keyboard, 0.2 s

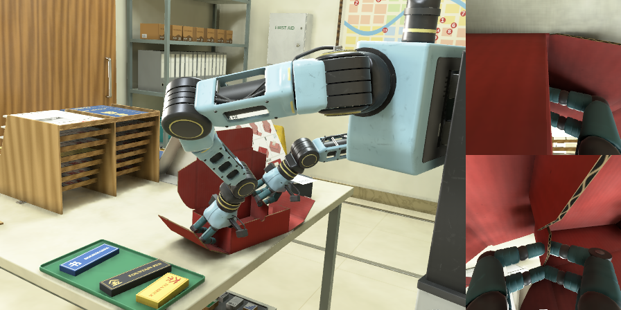R 88 464 1320, -60 78 20, -57 -24 -79, 0, tips 19 -5 106, 19 8 110, -19 5 107, -19 -4 106. L -40 506 1130, -33 88 35, -73 0 -68, 0, tips 19 5 107, 19 -7 107, -19 -6 107, -19 6 107. Base. Camera 516, 1 23 97, 100 -5 0

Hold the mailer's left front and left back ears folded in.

R> r3 thumb 0 -10 6 index 0 18 19 middle 0 14 13 ring 0 -13 11
